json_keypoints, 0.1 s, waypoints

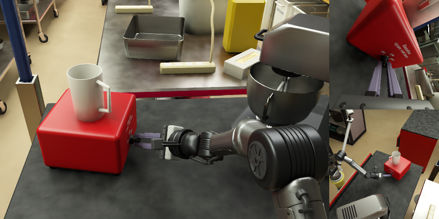R 599 136 50, 70 57 -43, 63 -21 75, 12. Camera -65 215 604, 81 -18 -56, -20 -98 2
{"arm": {"points": [514.4, 67.6, 101.5, 588.9, 138.9, 38.1, 608.9, 132.2, 62.0]}}

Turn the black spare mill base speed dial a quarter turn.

{"arm": {"points": [522.9, 64.7, 109.0, 592.3, 138.1, 43.4, 606.8, 133.1, 56.3]}}
